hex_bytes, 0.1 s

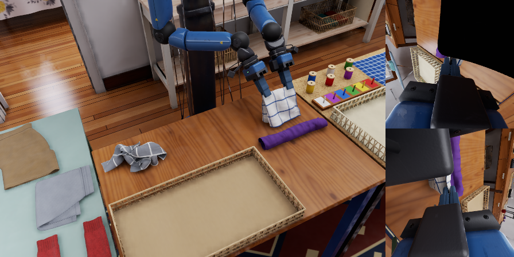R 232 747 939, 43 74 -52, 31 -66 -68, 5. L 327 749 980, 26 74 -62, -30 67 67, 5. Base. Camera 872, -5 70 72, 100 7 0

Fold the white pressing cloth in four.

7FF7A6801800800800ECF7FD8567FB800800800FAA800800800
